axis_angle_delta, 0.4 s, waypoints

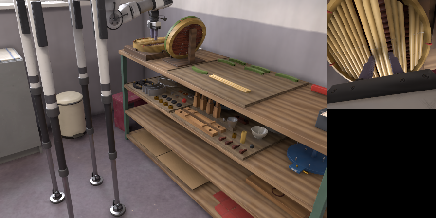R 744 339 932, 0 0 -100, -2 -100 0, 38. Base. Camera -412 -1375 1365, 53 72 -44, 81 -58 2

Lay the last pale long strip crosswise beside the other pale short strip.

position: 0.1 0.0 -0.5; rotation: 0.94 -0.23 -0.26 0.1; gripper: 2.9
base: 0.0 0.0 0.0
